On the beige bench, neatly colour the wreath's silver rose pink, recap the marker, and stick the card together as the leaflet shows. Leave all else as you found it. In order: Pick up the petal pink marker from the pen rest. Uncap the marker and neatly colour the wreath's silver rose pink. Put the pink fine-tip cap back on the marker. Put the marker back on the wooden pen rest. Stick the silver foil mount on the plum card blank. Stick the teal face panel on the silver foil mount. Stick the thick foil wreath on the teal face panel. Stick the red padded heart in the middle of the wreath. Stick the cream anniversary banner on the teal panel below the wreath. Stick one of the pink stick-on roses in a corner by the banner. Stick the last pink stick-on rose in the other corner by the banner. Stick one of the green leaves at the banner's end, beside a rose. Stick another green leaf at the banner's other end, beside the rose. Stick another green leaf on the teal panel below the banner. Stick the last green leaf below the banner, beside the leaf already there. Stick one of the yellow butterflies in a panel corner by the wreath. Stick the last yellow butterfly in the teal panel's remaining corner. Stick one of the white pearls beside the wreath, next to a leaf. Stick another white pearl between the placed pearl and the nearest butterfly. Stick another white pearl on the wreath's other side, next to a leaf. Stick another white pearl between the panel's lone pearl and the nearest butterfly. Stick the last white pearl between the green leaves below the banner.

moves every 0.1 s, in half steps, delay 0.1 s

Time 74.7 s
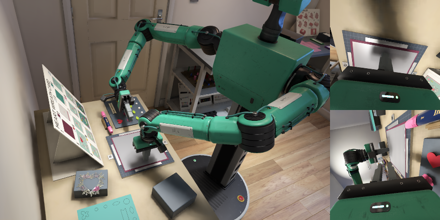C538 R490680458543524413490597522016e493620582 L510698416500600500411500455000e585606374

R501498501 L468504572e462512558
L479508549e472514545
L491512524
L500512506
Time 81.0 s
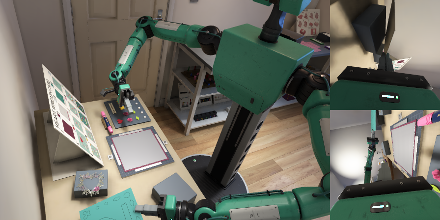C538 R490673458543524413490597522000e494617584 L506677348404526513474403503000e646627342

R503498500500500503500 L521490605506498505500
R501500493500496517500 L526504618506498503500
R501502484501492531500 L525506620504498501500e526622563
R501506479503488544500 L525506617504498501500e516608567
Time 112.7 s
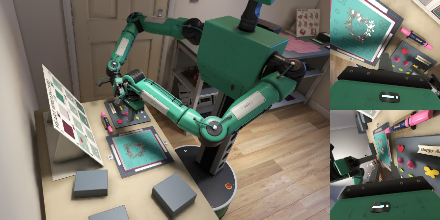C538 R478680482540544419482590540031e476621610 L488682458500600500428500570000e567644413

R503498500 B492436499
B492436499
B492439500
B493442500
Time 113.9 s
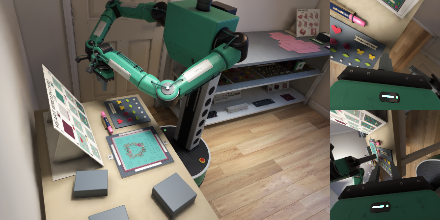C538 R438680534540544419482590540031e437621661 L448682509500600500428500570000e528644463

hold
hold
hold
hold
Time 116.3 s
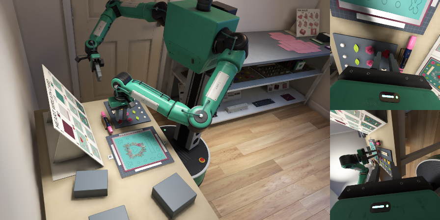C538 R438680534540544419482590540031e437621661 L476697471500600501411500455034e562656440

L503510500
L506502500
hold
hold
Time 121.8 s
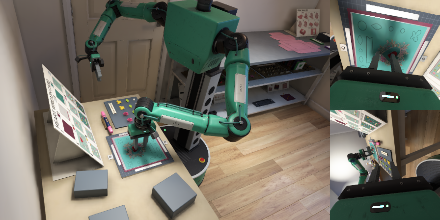C538 R438680534540544419482590540031e437621661 L504697430500600500410500457032e596649426

L470472552
L454482575500498500500
L443492592
L438496598e419514528
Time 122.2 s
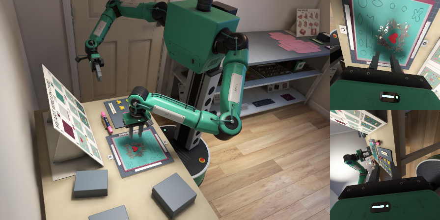C538 R438680534540544419482590540031e437621661 L495692443500600500410500456032e588650427

L439496599e417510532
L439496599e418512538
L439498599
L439496599
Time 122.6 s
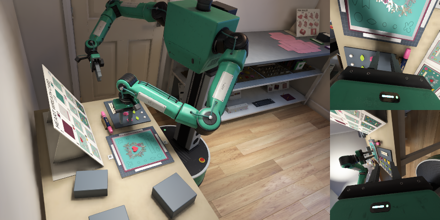C538 R438680534540544419482590540031e437621661 L481692465501600500410501456032e570653435

L441496598500498503500
L439496597e421502555
L445498591e425496556
L460504569
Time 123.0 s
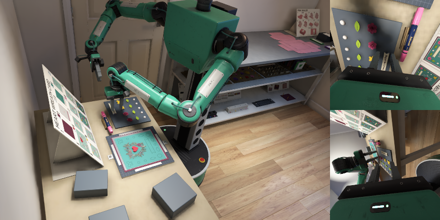C538 R438680534540544419482590540031e436621661 L467692487500600500410500456032e552655447

L474512545
L489510520
hold
hold
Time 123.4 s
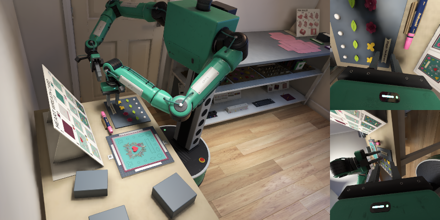C538 R438680534540544419482590540031e436621661 L462694495500600500410500456032e544655454

hold
L501512499500500500496
L500524497
L501528499
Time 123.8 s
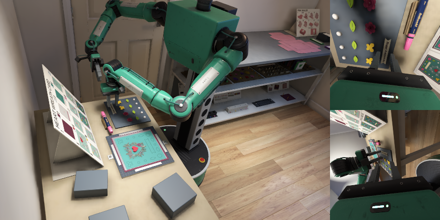C538 R438680534540544419482590540031e436621661 L462696495500600500410500456028e544656454

L503524500
L503514500
hold
hold
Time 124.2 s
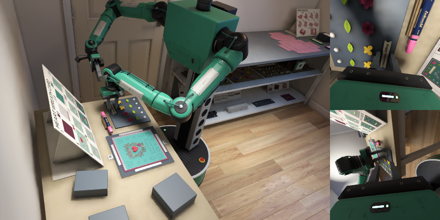C538 R438680534540544419482590540031e436621661 L461700495500600500410500456028e545658455

L503498500500500500486
hold
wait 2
L503496500
L503482500500500500496
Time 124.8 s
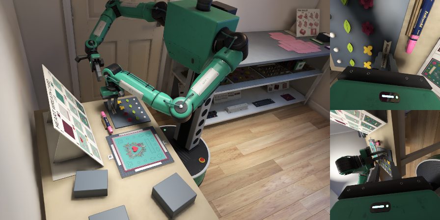C538 R438680534540544419482590540031e436621661 L461700495500600500410500456017e545658455

L507468496
L521462478
L541462456e531486458
L563476433e558490442
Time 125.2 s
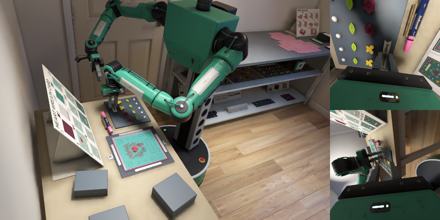C538 R438680534540544419482590540031e436621661 L463695493500600500410500456017e546656453

L578492417
L584496411
L584498408
L584498408e598488449
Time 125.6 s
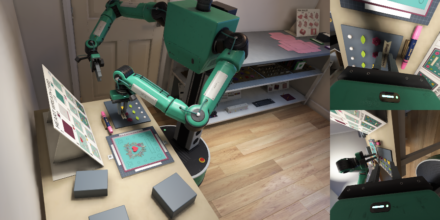C538 R438680534540544419482590540031e437621661 L478691476500600500410500456017e562655440

L584498408e598482452
L585498407500502500500e599482459
L585498410e599480467
L584498411e597476473
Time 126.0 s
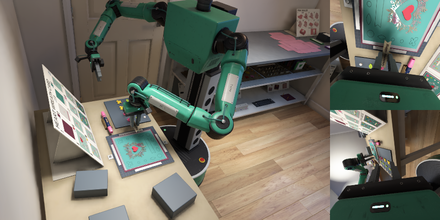C538 R438681534540544419482590540031e437621661 L497691455500600500410500456017e585653430

L578500414e589476479
L560510436e566484488
L537518461
L518514481
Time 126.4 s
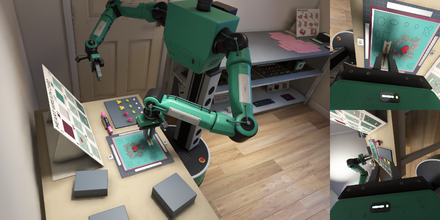C538 R438680534540544419482590540031e437621661 L513692438500600500410500457017e604648425

hold
hold
hold
hold
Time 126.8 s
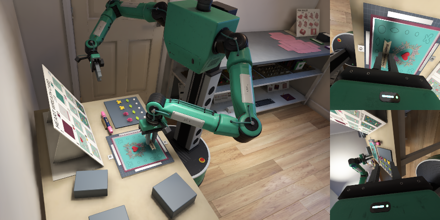C538 R438680534540544419482590540031e437621661 L515694435500600500410500456017e607648425

L503514503
L504526504500498500500
L503526503
L501516501
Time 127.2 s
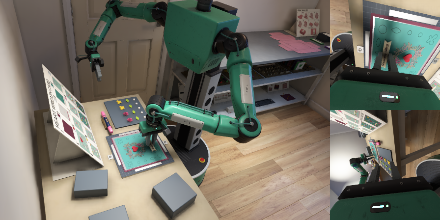C538 R438680534540544419482590540031e437621661 L515698436500600500410500456017e607649426

hold
L503502500
hold
hold
L503498500
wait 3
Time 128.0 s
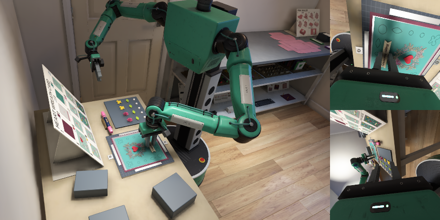C538 R438680534540544419482590540031e436621661 L515699436500600500410500456017e607650426

L501500501500500500510
L501500501500500500506
hold
L501500499
L501496499
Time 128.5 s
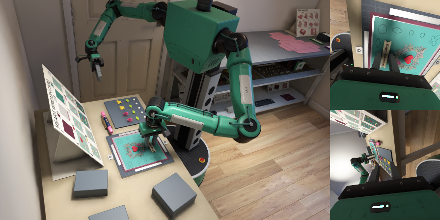C538 R438680534540544419482590540031e437621661 L515699436500600500410500456023e607650426

L501486501
L500480500
L497486497
L491494495
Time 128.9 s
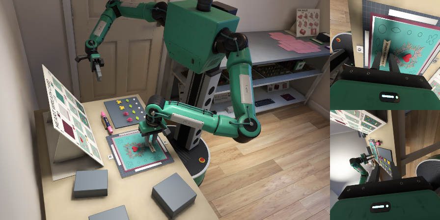C538 R438680534540544419482590540031e437621661 L514697436500600500410500456023e607649426

L486498492
L486500492
L491502495
L499506499
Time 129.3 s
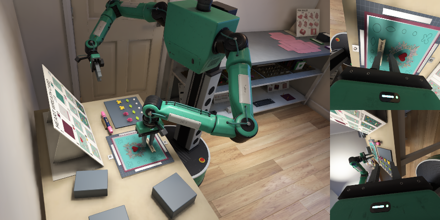C538 R438680534540544419482590540031e437621661 L511697434500600500410500456023e604649426

L501508501
L501508501
L503506500
L503504500
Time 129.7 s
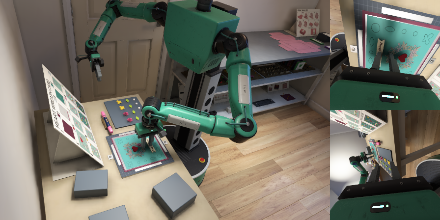C538 R438680534540544419482590540031e437621661 L511698434500600500410500456023e603650426

hold
hold
L503492500
L500478503
L489468523
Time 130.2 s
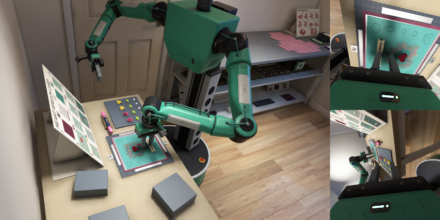C538 R438681534540544419482590540031e436621661 L511697434500600500410500456023e603650426

L477470547
L461480571
L449490592e427516516
L445496599e419518522
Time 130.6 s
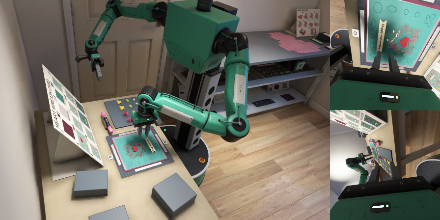C538 R438680534540544419482590540031e437621661 L504692446500600500410500456023e596651427

L446496598e417520529
L448496596e419520534
L452498592e423518535
L465504569
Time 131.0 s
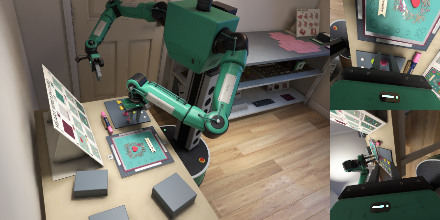C538 R438680534540544419482590540031e436621661 L492692468500600500410500456023e578655433

L479512543
L492510520
hold
hold
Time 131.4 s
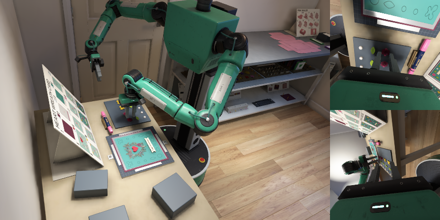C538 R438680534540544419482590540031e437621661 L487694476500600500410500456023e570658438

hold
L500512497501500501513
L498524496
L501526496500500500500
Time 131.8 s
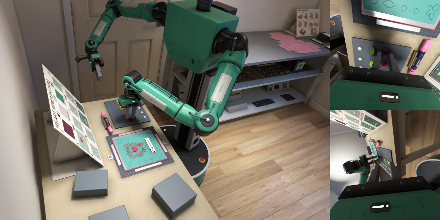C538 R438680534540544419482590540031e437621661 L487696475500600500410500456034e570658438

L503522500
L504514501
hold
hold
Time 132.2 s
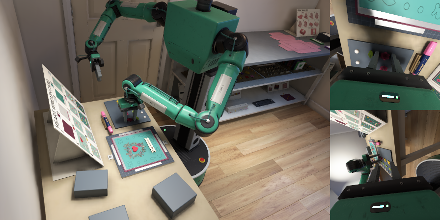C538 R438680534540544419482590540031e437621661 L487700475500600500410500456036e571660439

hold
L501498499500500500486
hold
hold
hold
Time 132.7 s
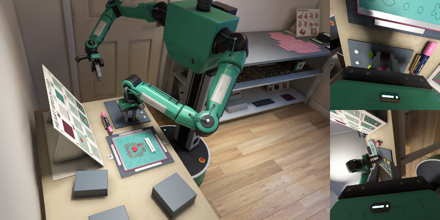C538 R438680534540544419482590540031e437621661 L487700475500600500410500456026e571660439

L501492501500500500494
L501478501
L511466494
L526460481
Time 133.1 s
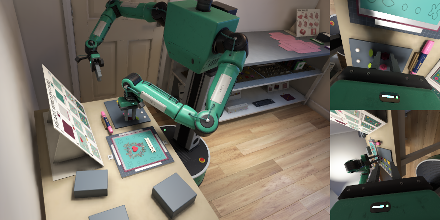C538 R438680534540544419482590540031e437621661 L487697475500600500410500456026e570659439

L547466459e543478469
L569480439
L583492427
L586498427
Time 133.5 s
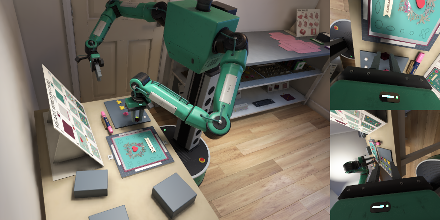C538 R438680534540544419482590540031e436621661 L498691465500600500410500456026e580655433

L569504441500502500500
L547514462
L526518481
L511508491
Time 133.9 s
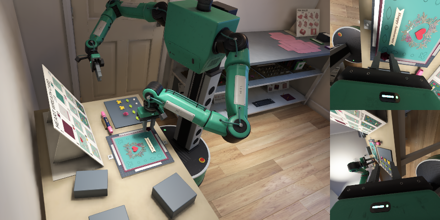C538 R438680534540544419482590540031e437621661 L511693454500600500410500457026e598653428

hold
hold
L501514499500498500500
L501528499e501504501
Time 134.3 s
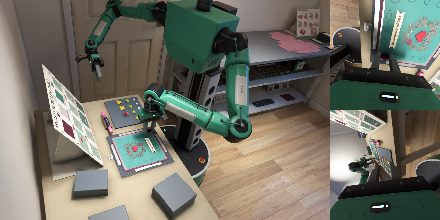C538 R438680534540544419482590540031e436621661 L512694453500600500410500456026e600653428

L503526500
L503516500
L503508500
hold
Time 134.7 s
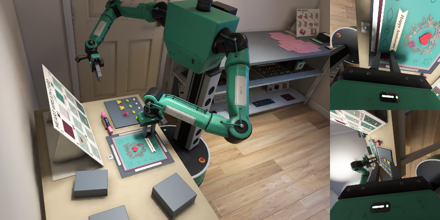C538 R438680534540544419482590540031e437621661 L512699453500600500410500456026e601654428

hold
L503500500
hold
hold
hold
L503498500
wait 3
L501498501500500500510
L501498501500500500505
